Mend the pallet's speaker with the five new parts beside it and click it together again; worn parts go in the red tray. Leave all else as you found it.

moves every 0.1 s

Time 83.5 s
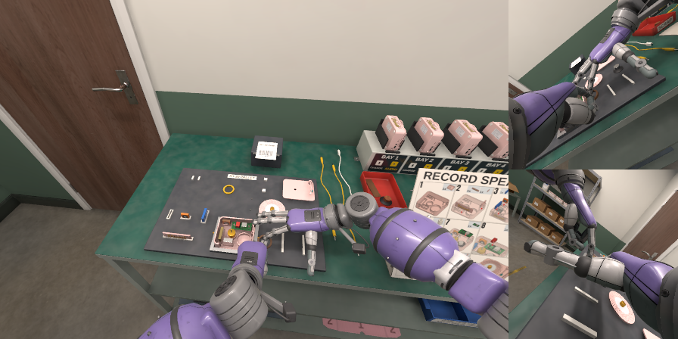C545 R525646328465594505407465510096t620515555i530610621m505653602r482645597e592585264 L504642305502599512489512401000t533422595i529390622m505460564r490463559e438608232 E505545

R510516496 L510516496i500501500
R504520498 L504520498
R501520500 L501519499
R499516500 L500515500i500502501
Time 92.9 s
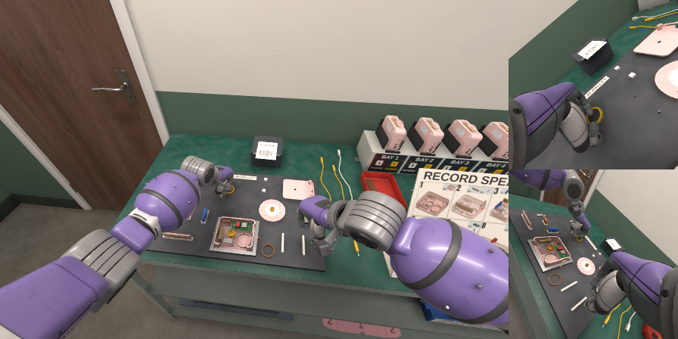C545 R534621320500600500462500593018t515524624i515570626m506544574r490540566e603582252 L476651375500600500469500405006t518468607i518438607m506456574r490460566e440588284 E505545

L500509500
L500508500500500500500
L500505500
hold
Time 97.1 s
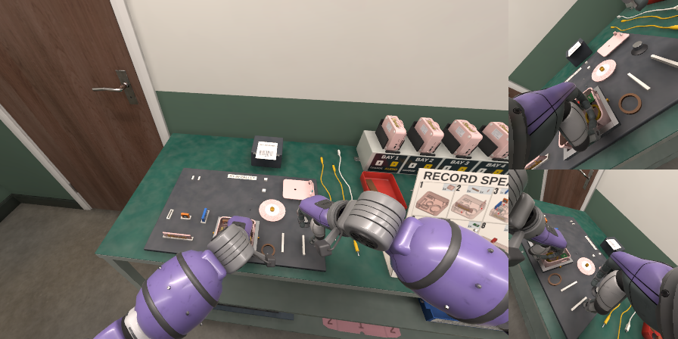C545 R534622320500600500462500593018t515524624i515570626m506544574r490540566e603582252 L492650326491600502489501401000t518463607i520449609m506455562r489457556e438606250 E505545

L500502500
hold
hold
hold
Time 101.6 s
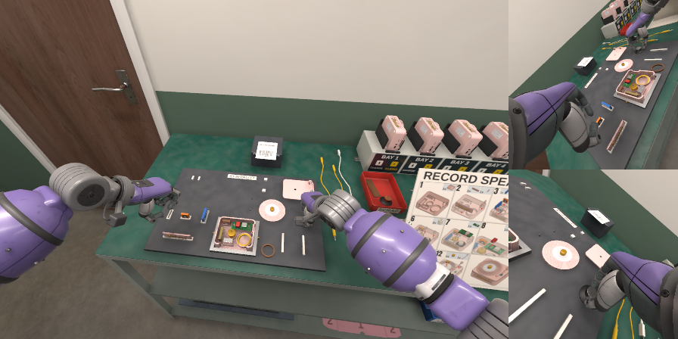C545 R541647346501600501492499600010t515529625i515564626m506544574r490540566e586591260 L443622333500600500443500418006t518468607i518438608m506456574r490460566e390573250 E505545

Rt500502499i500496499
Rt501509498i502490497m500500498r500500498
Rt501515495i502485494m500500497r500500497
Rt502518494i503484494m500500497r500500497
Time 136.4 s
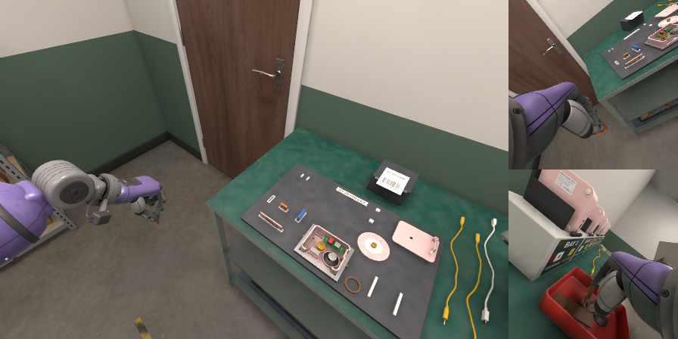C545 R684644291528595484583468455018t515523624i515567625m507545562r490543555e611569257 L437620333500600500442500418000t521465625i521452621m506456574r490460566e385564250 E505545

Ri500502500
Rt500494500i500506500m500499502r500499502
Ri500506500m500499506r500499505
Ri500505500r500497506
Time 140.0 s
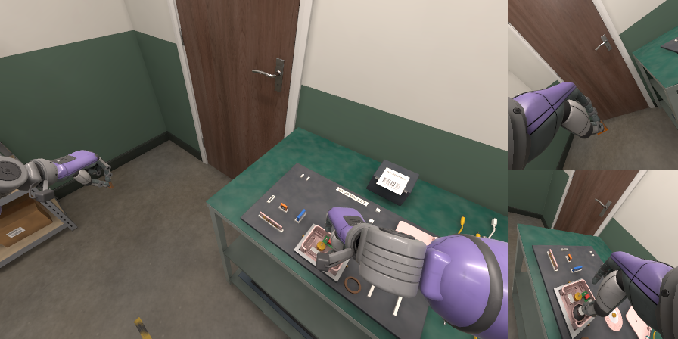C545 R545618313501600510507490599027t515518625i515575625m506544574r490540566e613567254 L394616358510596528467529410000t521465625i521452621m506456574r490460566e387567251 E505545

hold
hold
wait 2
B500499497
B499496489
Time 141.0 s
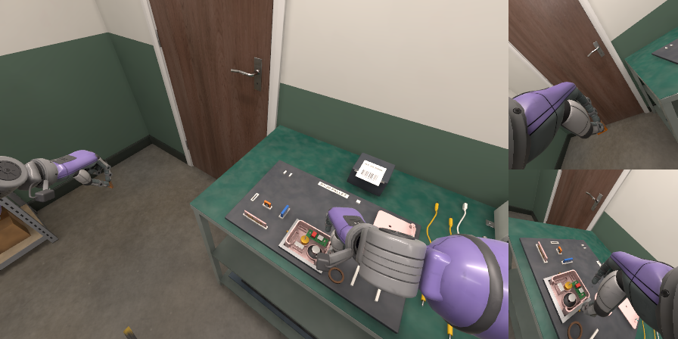C545 R545618313501599510507490599027t515518625i515575625m506544574r490540566e613567254 L394617358510596528467529410000t521465625i521452621m506456574r490460566e387567251 E505545

B491479433
B490477427
B489476422
B488475418
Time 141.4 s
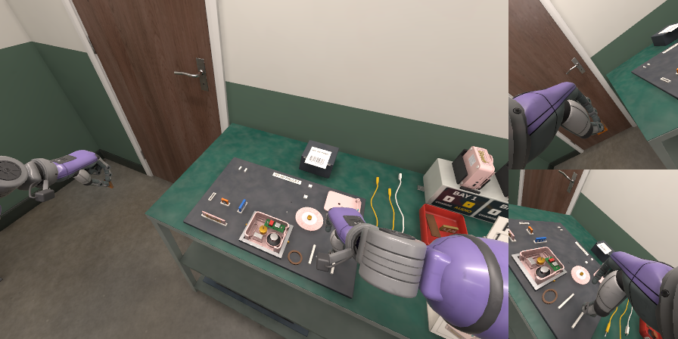C545 R545618313501599510507490599027t515518625i515575625m506544574r490540566e613567253 L394617358510596528467529410000t521465625i521452621m506456574r490460566e387567251 E505545

B488475418
B489476420
B489476422
B490478427
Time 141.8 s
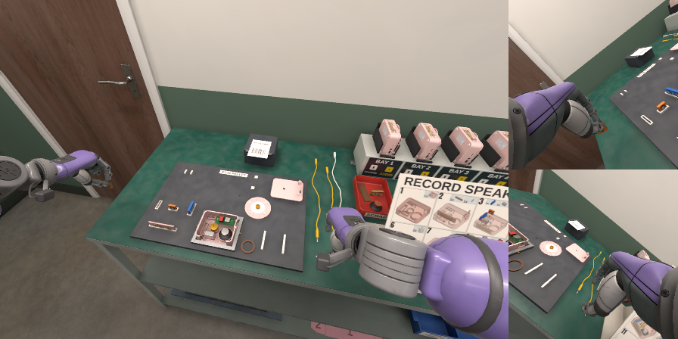C545 R545618313501599510507490599027t515518625i515575625m506544574r490540566e613567254 L394617358510596528467529410000t521465625i521452621m506456574r490460566e387567251 E505545

B492480436
B493483444
B494486455
B495490467
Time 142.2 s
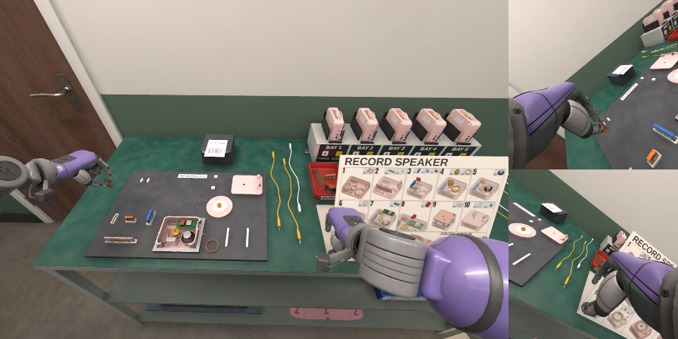C545 R545618313501599510507490599027t515518625i515575625m506544574r490540566e613567254 L394616358509596528467529410000t521465625i521452621m506456574r490460566e386567251 E505545

B497493479
B499497491
L499500501500500499500 B501498492
B504496483
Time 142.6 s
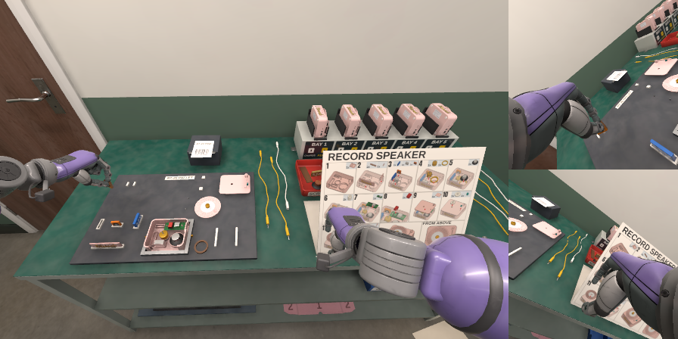C545 R545618313501599510507490599027t515518625i515575625m506544574r490540566e613567254 L394616358510596528468529410000t521465625i521452621m506456574r490460566e387567252 E505545

B506492470
B507488458
B508485447
B510482438
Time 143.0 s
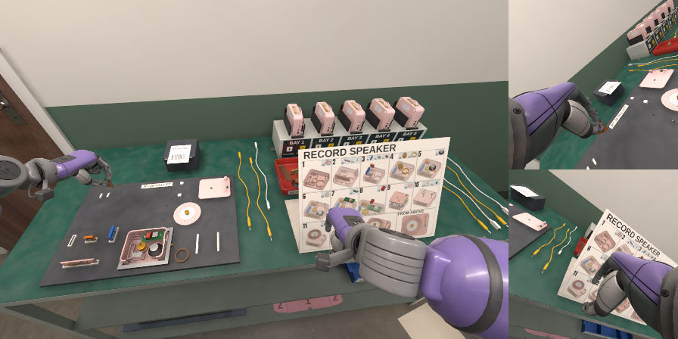C545 R545618313501599510507490599027t515518625i515575625m506544574r490540566e613567254 L394616358510596528468530410000t521465625i521452621m506456574r490460566e387567252 E505545

B511480430
B512479425
L501500500 B513477419
B513477418
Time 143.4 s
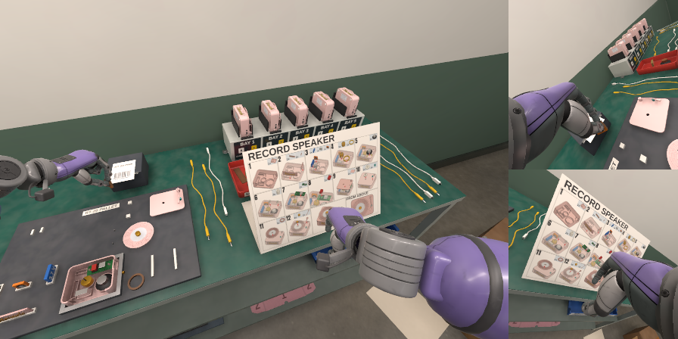C545 R545618313501599510507490599027t515518625i515575625m506544574r490540566e613567254 L394616358510596528468529410000t521465625i521452621m506456574r490460566e387567252 E505545

B513477417
B512477419
B512478422
B511480429
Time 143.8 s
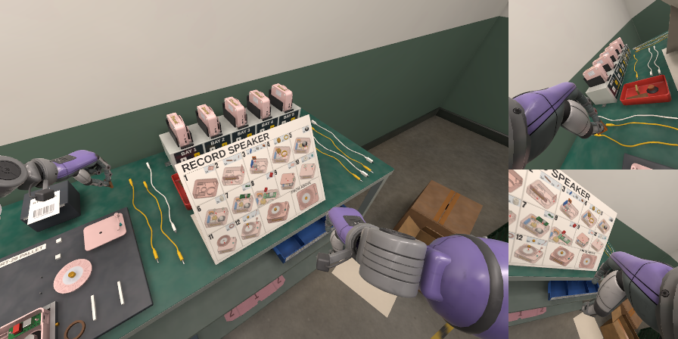C545 R545618313501599510507490599027t515518625i515575625m506544574r490540566e613567254 L394616358510596527468529410000t521465625i521452621m506456574r490460566e387567251 E505545

B510482435
B509485445
B508488455
B506491466
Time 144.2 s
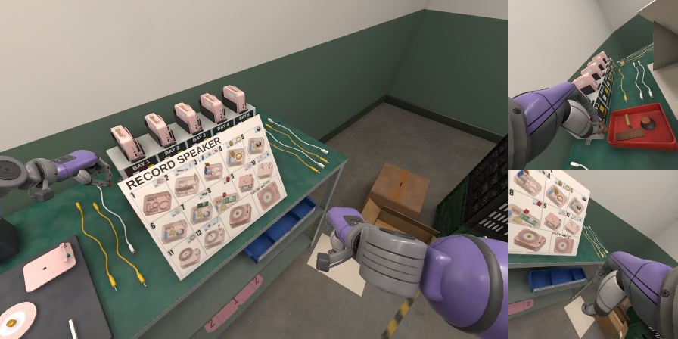C545 R545618313501599510507490599027t515518625i515575625m506544574r490540566e613567254 L394616358510596528468529410000t521465625i521452621m506456574r490460566e386567252 E505545

B504494478
B501497490
hold
hold
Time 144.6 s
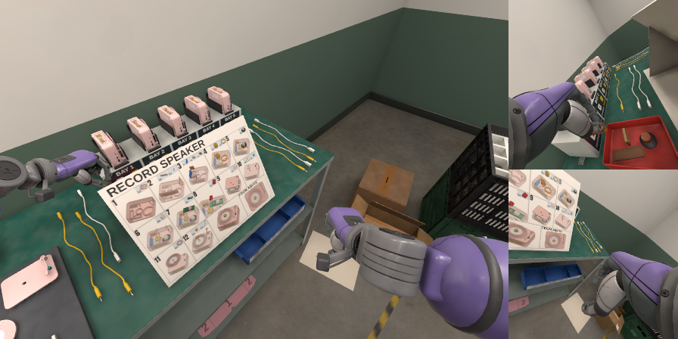C545 R545618313501599510507490599027t515518625i515575625m506544574r490540566e613567254 L394616358510596528468529410000t521465625i521452621m506456574r490460566e387567252 E505545

hold
hold
hold
hold
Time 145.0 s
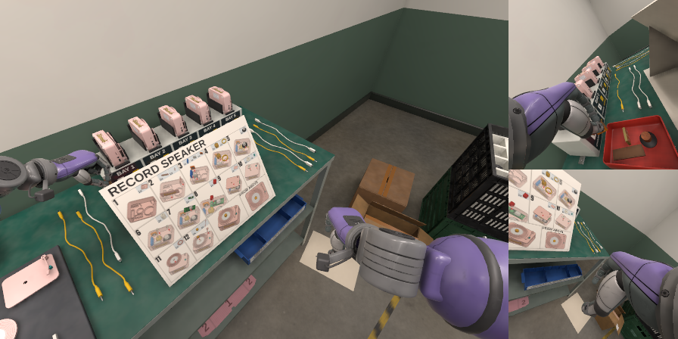C545 R545618313501599510507490599027t515518625i515575625m506544574r490540566e613567254 L394616358510596528468530410000t521465625i521452621m506456574r490460566e387567252 E505545

hold
L503512508
L506525516501499500500
L509538523501498500500
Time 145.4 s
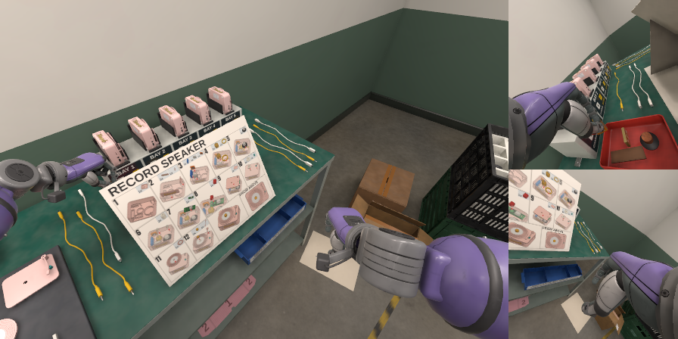C545 R545618313501599510507490599027t515518625i515575625m506544574r490540566e613567254 L395623362510595528468530410000t521465625i521452621m506456574r490460566e390570255 E505545

L510543524502498500500
L508545517
L504541508
L501535503
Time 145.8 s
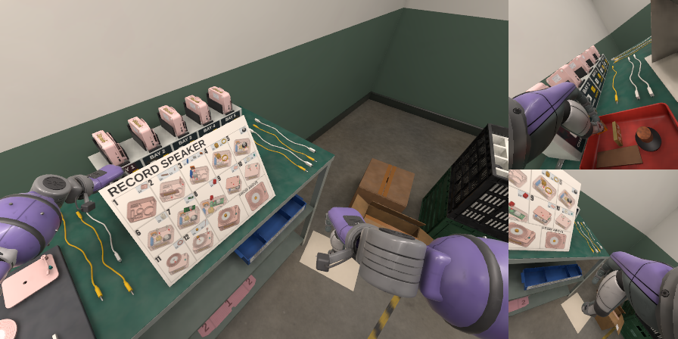C545 R545618313501599510507490599027t515518625i515575625m506544574r490540566e613567254 L398640368510595530470531410000t521465625i521452621m506456574r490460566e402580265 E505545

L500525501
L500513500
L500505500
hold
hold
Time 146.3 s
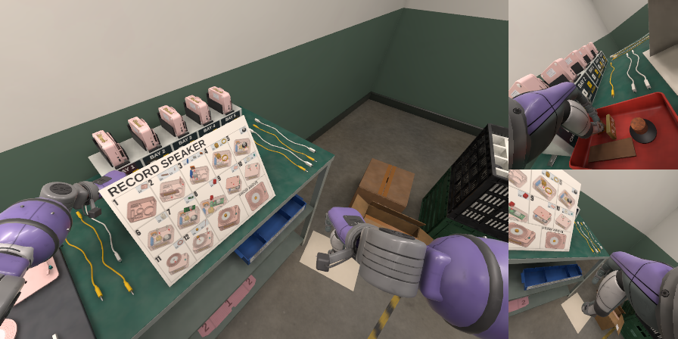C545 R545618313501599510507490599027t515518625i515575625m506544574r490540566e613567254 L398645369510595530470532410000t521465625i521452621m506456574r490460566e407582269 E505545

Lt500498500i500502499
Lt500499500i500501500
Lt500501500i500499500
Lt500501500i500498500
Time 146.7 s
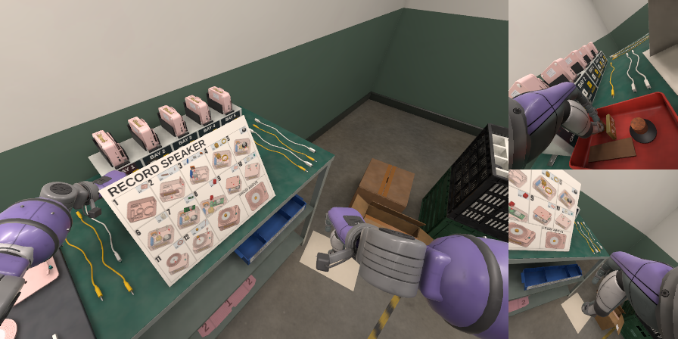C545 R545618313501599510507490599027t515518625i515575625m506544574r490540566e613567254 L398645369510595530470532410000t521465625i521451621m506456574r490460566e407582269 E505545

Lt500502500i500498500
Lt499506500i500493502
Lt497505499i498491503
Lt496503499i496491503
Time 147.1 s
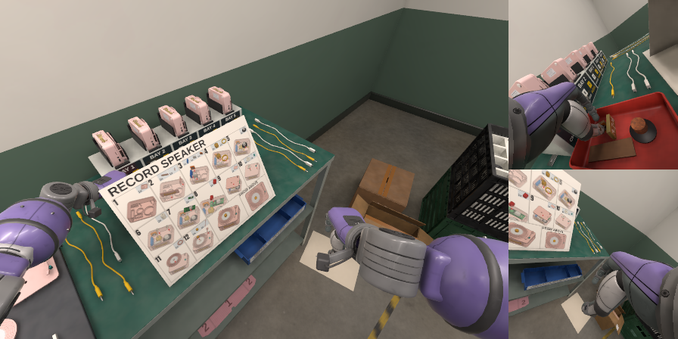C545 R545618313501599510507490599027t515518625i515575625m506544574r490540566e613567254 L398645369510595530470531410005t519470625i521444623m506456574r490460566e407582269 E505545

L500498500i496493502
L499486499t497500500i497495501
L499471498i498497501
L496457492
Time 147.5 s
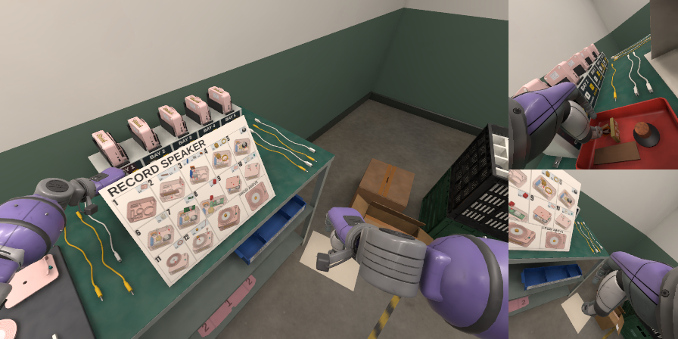C545 R545618313501599510507490599027t515518625i515575625m506544574r490540566e613567254 L398639368510595530470531410010t515471624i516437625m506456574r490460566e403580265 E505545

L494451485i499499500e464476471
L492453478
L492462475500500499500
L492469477
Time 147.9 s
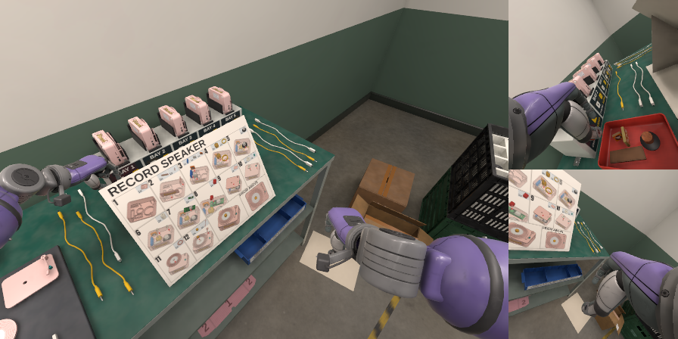C545 R545618313501599510507490599027t515518625i515575625m506544574r490540566e613567254 L395621360509595530470531410010t515471624i515436625m506456574r490460566e389570253 E505545

L494477483
L497488491
hold
hold
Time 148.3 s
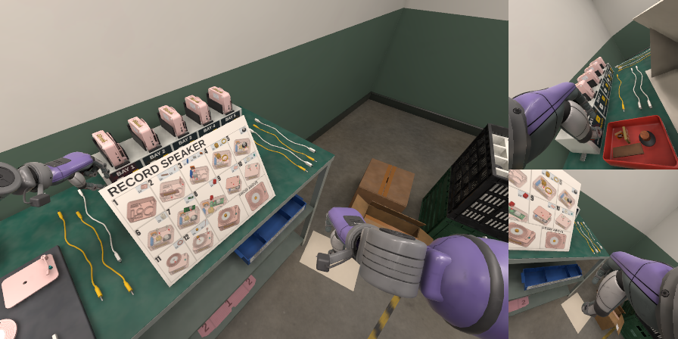C545 R545618313501599510507490599027t515518625i515575625m506544574r490540566e613567254 L393615355510595530470532410010t515471624i515436625m506456574r490460566e385565248 E505545

hold
hold
B500500501
B497503508
B493508521
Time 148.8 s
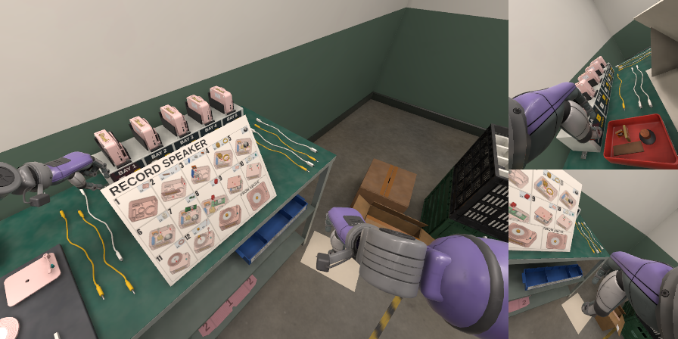C545 R545618313501599510507490599027t515518625i515575625m506544574r490540566e613567253 L393615355510595530470532410010t515471624i515436625m506456574r490460566e385565248 E505545

B488513537
B483518552
B479522563
B476525571
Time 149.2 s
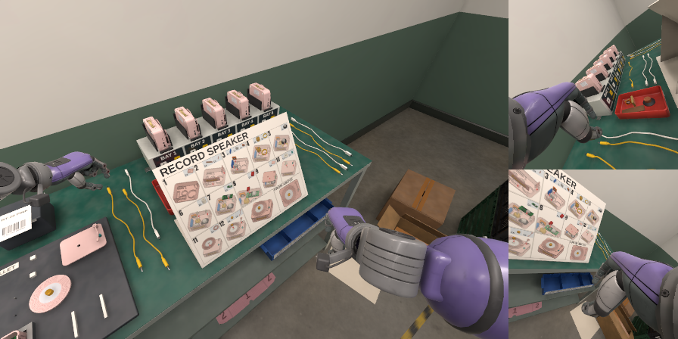C545 R545618313501599510507490599027t515518625i515575625m506544574r490540566e615567252 L393615356510595530470532410010t515471624i515436625m506456574r490460566e387565251 E505545

B474526575
B474526577
B475525574
B478523567
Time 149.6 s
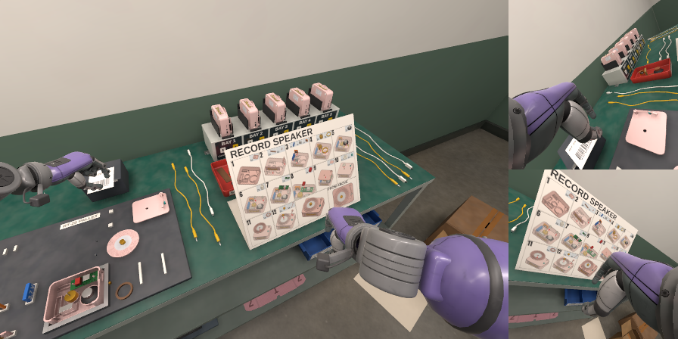C545 R545618313501599510507490599027t515518625i515575625m506544574r490540566e616567252 L393615356510595530470532410010t515471624i515436625m506456574r490460566e387565252 E505545

B482519554
B486514542
B491509528
B496505514
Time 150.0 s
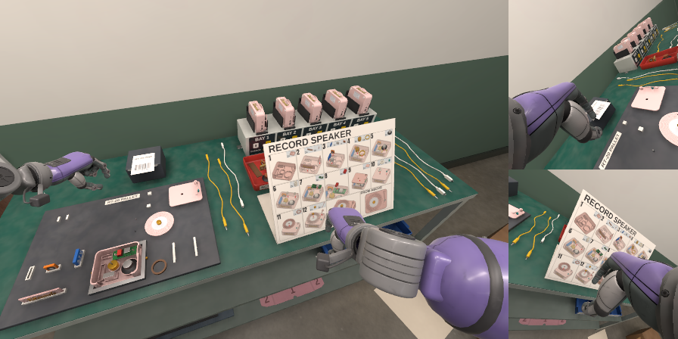C545 R545618313501599510507490599027t515518625i515575625m506544574r490540566e614567254 L393615356510595530470532410010t515471624i515436625m506456574r490460566e386565249 E505545

B499504508
B500509514
B499516527
B498524540
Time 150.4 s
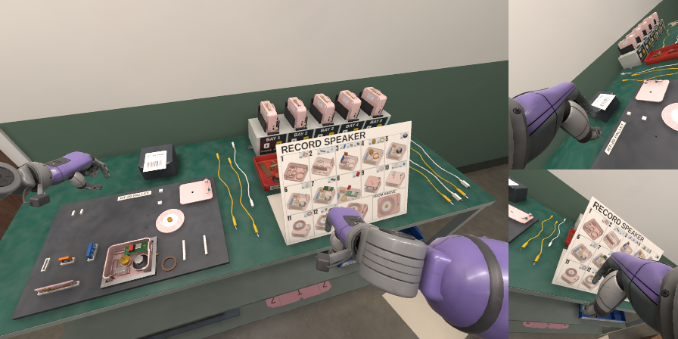C545 R545618313501599510507490599027t515518625i515575625m506544574r490540566e614567252 L393615355510595530470532410010t515471624i515436625m506456574r490460566e386565249 E505545

L497501499 B497530549
B496533556
B496535560
B496536561
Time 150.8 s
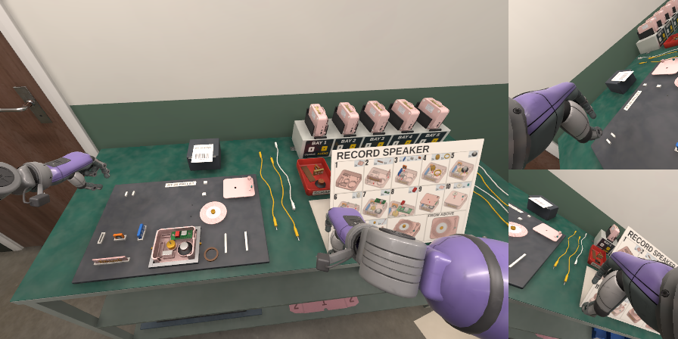C545 R545618313501599510507490599027t515518625i515575625m506544574r490540566e616567251 L393615356510595530470532410010t515471624i515436625m506456574r490460566e387565250 E505545

B496535560
B496534557
B496530551
B497525542
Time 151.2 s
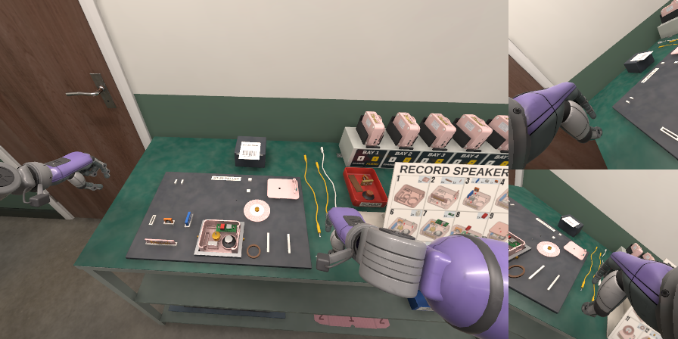C545 R545618313501599510507490599027t515518625i515575625m506544574r490540566e613567254 L393615356510595530470532410010t515471624i515436625m506456574r490460566e385565248 E505545

B498518531
B499511519
hold
hold
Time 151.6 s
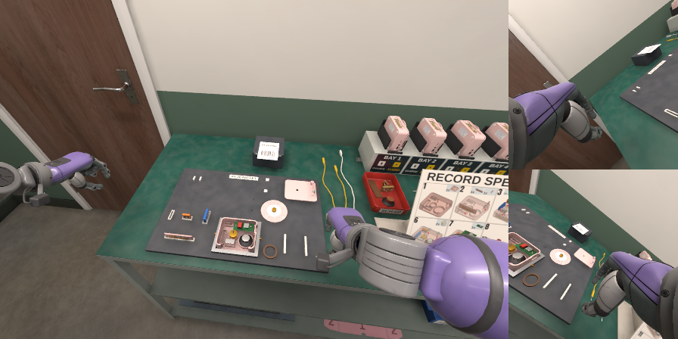C545 R545618313501599510507490599027t515518625i515575625m506544574r490540566e614567254 L394615356510595530470532410010t515471624i515436625m506456574r490460566e385565248 E505545

hold
hold
hold
R498500501500499500500 L502501500t500501500i500499500
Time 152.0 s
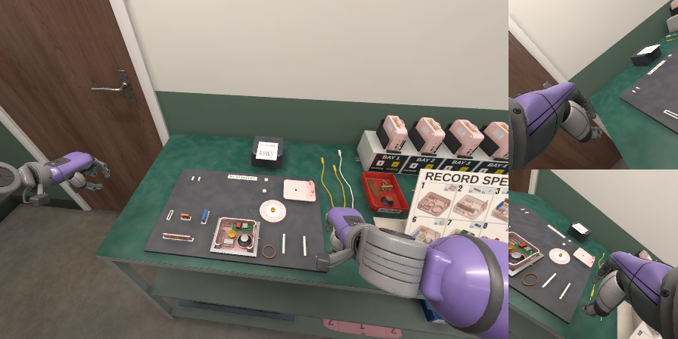C545 R545618313501599510507490599027t515518625i515575625m506544574r490540566e613567254 L393615356510595530470532410010t515471624i515436625m506456574r490460566e385565248 E505545

R493502505498491500500 L516503499497499501500t500506500i500493500
R486504509496483499500 L533507497494497501500t500512500i500488500
R482506512495478499500 L551511496491496502500t500511500i499489500
R481506512495477500500 L561514495489495502500
